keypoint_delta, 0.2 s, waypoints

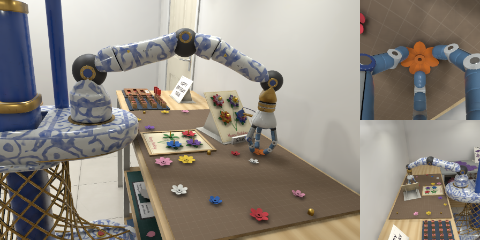R 321 373 840, -1 100 0, 94 1 35, 38, tips 0 -26 147, 24 13 147, -23 13 147. Base. Camera 402, 2 32 95, 100 -7 0

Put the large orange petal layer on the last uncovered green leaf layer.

R500499500514499505487499495t500503499i493497498m505497498 B500500500
